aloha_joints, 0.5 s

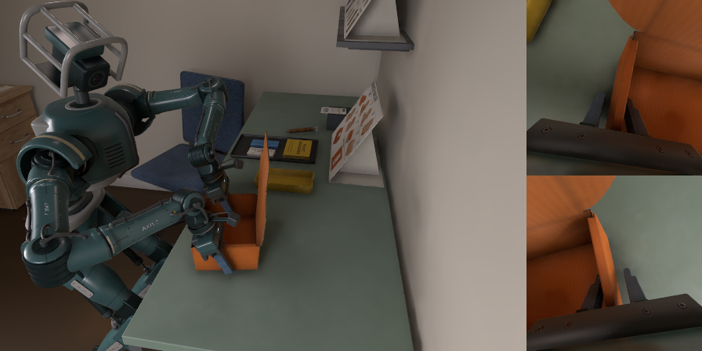R joints 74 62 -76 113 68 -75 42, 499 -267 802, 40 6 -91, 15 -99 0, 34. L joints 103 6 -109 99 77 -75 104, 461 -29 799, 39 5 -92, 15 -99 1, 34. Torso joints 243. Base. Camera 693 -1021 1506, -12 86 -50, 99 13 0
[1.803, 0.110, -1.900, 1.722, 1.353, -1.311, 1.813, 0.31, 1.296, 1.089, -1.326, 1.966, 1.183, -1.303, 0.739, 0.31, 0.243, 0.000, 0.000, 0.000]

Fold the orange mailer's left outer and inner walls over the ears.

[1.830, 0.113, -1.890, 1.756, 1.337, -1.339, 1.838, 0.31, 1.302, 1.117, -1.308, 1.994, 1.191, -1.297, 0.733, 0.31, 0.243, 0.000, 0.000, 0.000]
